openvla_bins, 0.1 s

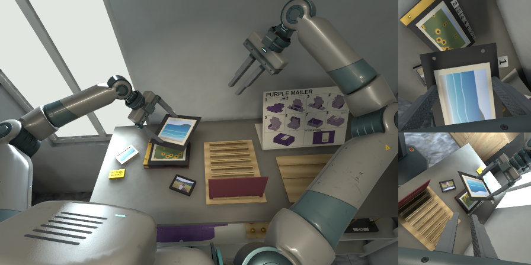R 122 -149 704, -48 56 67, -58 -78 24, 26. L -134 -20 902, 54 52 66, 44 -84 31, 114. Base. Camera 907, -6 -67 -74

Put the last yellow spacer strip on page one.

147 133 139 122 148 145 51 122 136 147 120 103 126 201 128 128 128
